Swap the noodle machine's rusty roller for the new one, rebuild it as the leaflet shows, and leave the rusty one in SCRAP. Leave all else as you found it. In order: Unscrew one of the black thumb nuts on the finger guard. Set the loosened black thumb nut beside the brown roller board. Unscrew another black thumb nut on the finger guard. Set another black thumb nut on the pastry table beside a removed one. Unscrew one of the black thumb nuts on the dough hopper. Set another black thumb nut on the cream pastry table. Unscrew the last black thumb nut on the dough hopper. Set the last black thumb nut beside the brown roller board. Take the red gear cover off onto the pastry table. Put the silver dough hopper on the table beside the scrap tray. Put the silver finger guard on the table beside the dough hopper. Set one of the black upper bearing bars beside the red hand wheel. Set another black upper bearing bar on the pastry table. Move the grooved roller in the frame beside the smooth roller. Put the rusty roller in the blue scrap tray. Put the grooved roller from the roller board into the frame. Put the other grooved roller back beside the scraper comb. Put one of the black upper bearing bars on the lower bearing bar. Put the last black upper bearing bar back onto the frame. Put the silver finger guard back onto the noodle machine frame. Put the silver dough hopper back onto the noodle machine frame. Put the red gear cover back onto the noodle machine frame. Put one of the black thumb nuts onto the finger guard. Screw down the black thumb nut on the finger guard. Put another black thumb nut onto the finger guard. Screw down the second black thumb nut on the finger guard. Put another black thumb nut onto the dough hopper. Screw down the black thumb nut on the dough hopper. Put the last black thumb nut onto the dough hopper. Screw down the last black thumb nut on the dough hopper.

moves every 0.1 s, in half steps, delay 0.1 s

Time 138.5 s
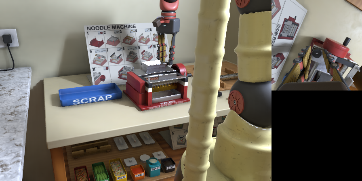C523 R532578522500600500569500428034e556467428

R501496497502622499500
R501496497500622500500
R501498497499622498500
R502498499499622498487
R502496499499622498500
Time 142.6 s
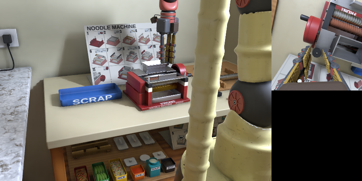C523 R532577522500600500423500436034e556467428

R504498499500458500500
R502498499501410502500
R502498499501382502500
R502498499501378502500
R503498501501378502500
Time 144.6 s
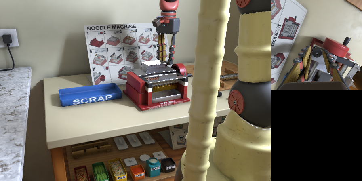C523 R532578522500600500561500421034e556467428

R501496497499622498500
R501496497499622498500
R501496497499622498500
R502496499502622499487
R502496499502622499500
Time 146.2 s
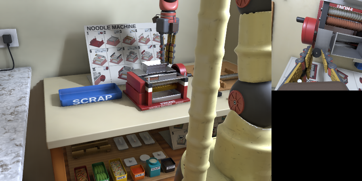C523 R532577522500600500425500434026e556467428

R502496499501378502500
R502496499501378502500
R502496499501378502500
R503496501499378503500
R503496501499378503500
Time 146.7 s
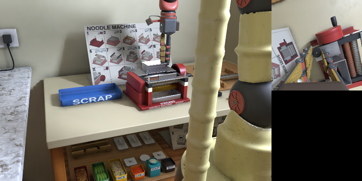C523 R532577522500600501530501405026e556467428

R503496501501378502500
R502496499501378502514
R502496499501378502508
R502496499501386502500
R502496499501426502500
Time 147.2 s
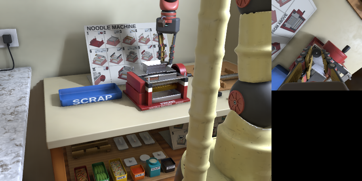C523 R532577522500600500595500469026e556467428

R502496499501476502500
R501498497500542500500
R501498497499590498500
R501498497499616498500
R502496499502622499500
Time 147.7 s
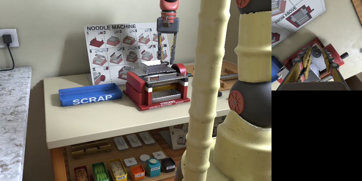C523 R532577522500600500596500472034e556467428

R502496499502622499500
R503496497499622498500
R501498497499622498500
R501498497500622500500
R501496497502622499500
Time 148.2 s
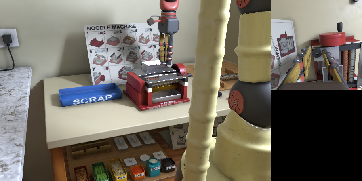C523 R532577522500600500524500403034e556467428

R503496497500622500487
R501496497499622498500
R502498499499614498500
R500498500502574499500
R502498499500524500500
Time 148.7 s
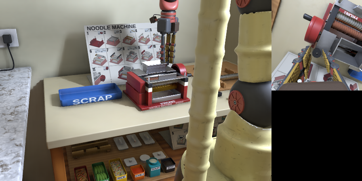C523 R532577522501600500428500430033e556467428

R501496497500458500500
R504496499500410500500
R504496499501382502500
R504496499501378502500
R504496499501378502500
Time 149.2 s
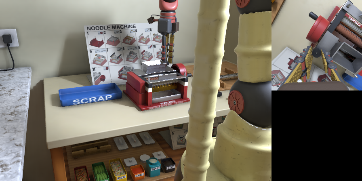C523 R532578522501600500458500409026e556467428

R502496499501378502500
R503496501499376503500
R503496501499376503500
R503496501501378502500
R503496501501378502515
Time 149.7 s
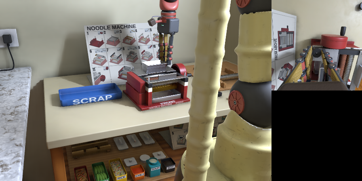C523 R532577522500600500558500419026e556467428

R503496501501378502508
R503496501501384502500
R502496499503424501500
R501496497501476502500
R501496497500542500500
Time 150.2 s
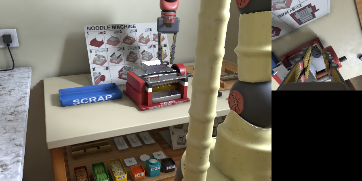C523 R532577522500600500600500499034e556467428

R502496499499590498500
R502496499499616498500
R501496497502622499500
R501496497502622499500
R501498497500622500500
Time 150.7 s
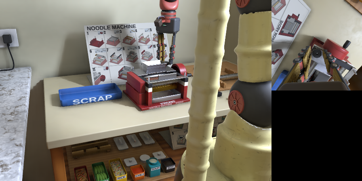C523 R532577522500600500576500435034e556467428

R501498497499622498500
R502498499499622498500
R502496499499620498500
R503496497502620499487
R503496497502622499500
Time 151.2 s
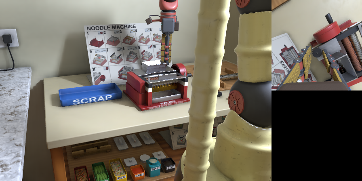C523 R532577522500600500482500402034e556467428

R501496497502614499500
R502498499500576500500
hold
hold
R502496499
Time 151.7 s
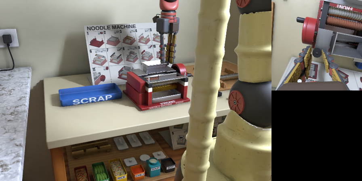C523 R532577522500600500419500441026e556467428

hold
hold
hold
R504496499500454500500
R504496499500406500500
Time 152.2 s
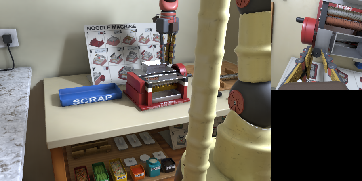C523 R532577522500600500425500434026e556467428

R504496499501380502500
R503496501501378502500
R503496501501376502500
R503496501501376502500
R503496501501376502500
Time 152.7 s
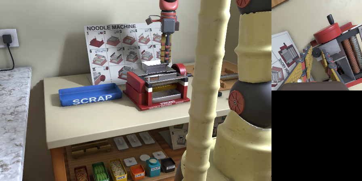C523 R532577522500600500509500400026e556467428

R503496501501376502500
R503496501501376502500
R503496501501378502515
R503496501501378502508
R500496500501384502500
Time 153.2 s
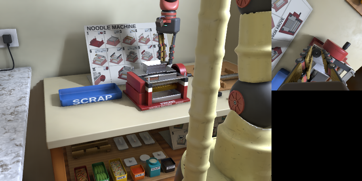C523 R532577522500600500591500458026e556467428

R500496500501422502500
R500496500501474502500
R502496499500540500500
R503496497502590499500
R503496497501616497500
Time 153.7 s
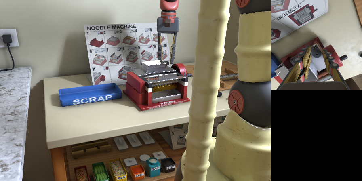C523 R532577522500600500598500482034e556467428

R501496497500620500500
R502498499500622500500
R502498499500622500500
R501498497499622498500
R501496497499622498500
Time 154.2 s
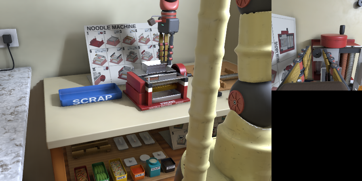C523 R532577522500600500534500406034e556467428

R501496497499622498500
R502496499502622499487
R501496497502622499500
R501496497502614499500
R501498497500574500500
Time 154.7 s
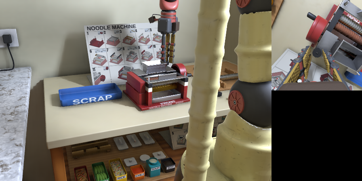C523 R532577522500600500435500424034e556467428

R502498499500524500500
R502498499500458500500
R502496499500410500500
R502496499500382500500
R502496499501376502500
